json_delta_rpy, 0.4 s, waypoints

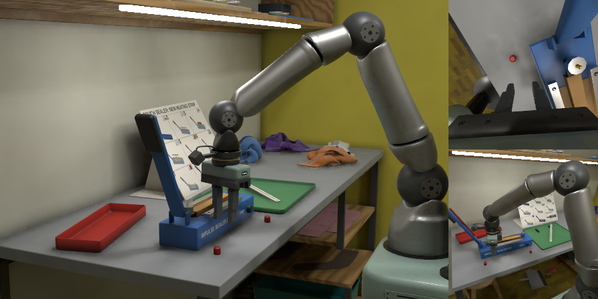R 436 257 75, 0 0 -100, 95 -31 0, 33. Camera -116 1472 452, 41 -90 -17, -91 -42 1

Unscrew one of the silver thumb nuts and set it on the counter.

{"arm": {"position": {"x": 39.3, "y": -24.6, "z": 37.8}, "rotation": {"roll": -0.3, "pitch": 0.0, "yaw": -16.2}}}
